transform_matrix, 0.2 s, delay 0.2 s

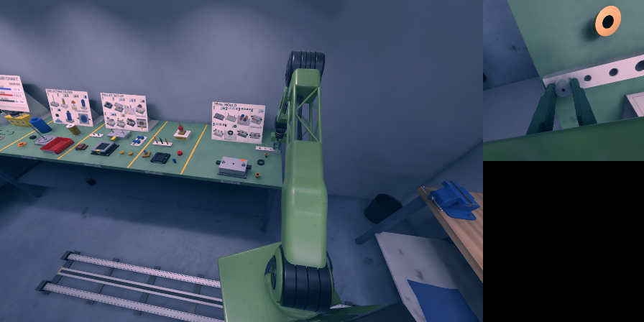R 860 -303 25, 0 0 -100, 38 93 0, 27. Base. Camera 18 176 858, 68 -16 -72, -23 -97 0
matrix: -0.926 0.377 0.001 0.860 0.377 0.926 0.002 -0.303 0.000 0.002 -1.000 0.025; gripper: 0.027
base: 0.000 0.000 0.000

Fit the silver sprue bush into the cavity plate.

matrix: -0.926 0.377 0.001 0.860 0.377 0.926 0.002 -0.303 0.000 0.002 -1.000 0.044; gripper: 0.000
